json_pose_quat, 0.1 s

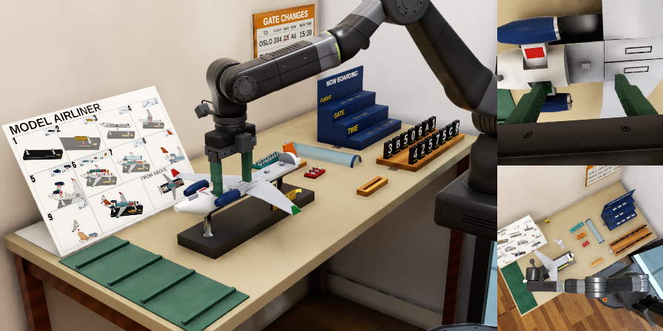R 435 553 127, 0 1 -100, 1 -100 -1, 82. Base. Camera -342 1382 596, 62 -70 -36, -76 -65 -4
{"arm": {"position": [0.435, 0.553, 0.127], "rotation": [0.006, -1.000, -0.006, 0.000], "gripper": 0.082}, "base": [0.000, 0.000, 0.000]}

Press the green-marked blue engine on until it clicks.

{"arm": {"position": [0.435, 0.553, 0.125], "rotation": [0.000, -1.000, -0.005, 0.000]}}
